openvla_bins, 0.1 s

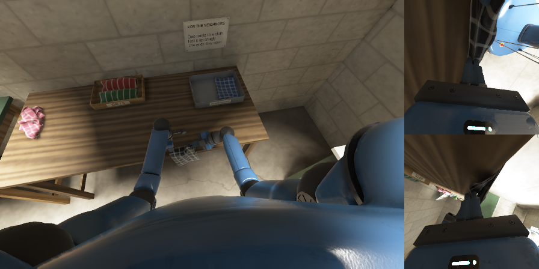R -61 60 902, -83 29 48, 37 92 10, 3. L -173 81 892, 2 54 84, 20 82 -53, 2. Base. Camera 884, 0 -48 -88

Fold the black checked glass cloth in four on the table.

128 128 130 124 129 130 2 127 127 130 127 129 127 0 128 128 128
